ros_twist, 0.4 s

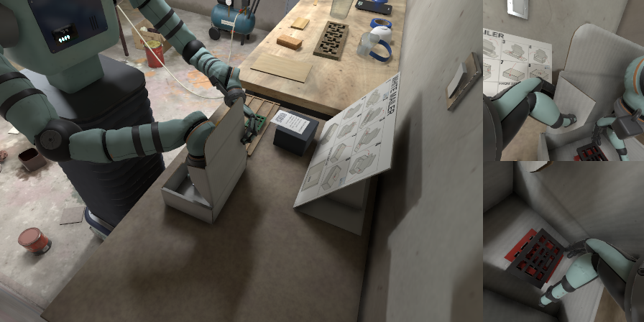R 526 -93 35, -43 -9 -90, 90 -11 -42, 81, tips 13 -11 103, 19 93 102, 3 88 106. L 565 30 150, 15 -86 -50, -98 -9 -15, 23, tips 11 -21 105, 17 -56 106, 4 -58 106. Base. Camera 810 -451 665, -28 60 -75, 87 49 6

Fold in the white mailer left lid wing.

right_twist: {linear: {x: 0.001, y: 0.000, z: 0.000}, angular: {x: 0.00, y: 0.00, z: 0.00}}
right_gripper: {position: 0.081}
right_thumb: {thumb_x: 0.000, thumb_y: 0.000, thumb_z: 0.000}
right_index: {index_x: -0.002, index_y: -0.008, index_z: 0.003}
right_middle: {middle_x: 0.000, middle_y: 0.003, middle_z: -0.002}
left_twist: {linear: {x: 0.012, y: -0.007, z: 0.001}, angular: {x: 0.00, y: 0.00, z: 0.00}}
left_gripper: {position: 0.000}
left_thumb: {thumb_x: 0.000, thumb_y: -0.015, thumb_z: -0.004}
left_index: {index_x: 0.000, index_y: 0.011, index_z: -0.004}
left_middle: {middle_x: 0.000, middle_y: 0.009, middle_z: -0.003}
cmd_vel: {linear: {x: 0.000, y: 0.000}, angular: {z: 0.000}}
